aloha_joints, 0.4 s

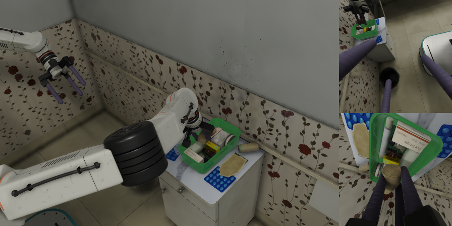R joints 110 40 49 86 77 54 145, 766 -269 630, 40 1 -91, -85 39 -37, 35. L joints 153 62 21 121 -8 -53 115, 501 171 790, 5 -75 -66, -100 -2 -4, 116. Torso joints 469. Camera 173 -813 1430, 48 60 -64, 72 -69 -10
[2.667, 1.087, 0.365, 2.109, -0.146, -0.920, 2.002, 1.00, 1.928, 0.694, 0.854, 1.503, 1.335, 0.937, 2.538, 0.31, 0.469]

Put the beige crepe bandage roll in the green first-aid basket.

[2.668, 1.086, 0.365, 2.109, -0.147, -0.920, 2.002, 1.00, 1.861, 0.699, 0.842, 1.484, 1.304, 0.879, 2.571, 0.23, 0.469]
